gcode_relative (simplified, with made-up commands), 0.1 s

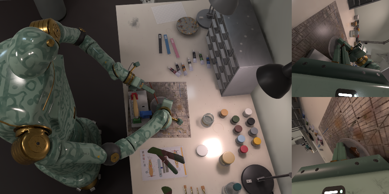R 612 79 17, 27 69 -67, -24 -63 -74, 0. L 526 128 68, 83 -35 -44, 21 -53 82, 4. Base. Camera 422 -522 1354, 5 43 -90, 100 -6 3

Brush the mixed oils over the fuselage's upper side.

T2 G91 G1 X11.0 Y-0.4 Z0.1 A-0.3 B-0.1 C-1.8 S0.0
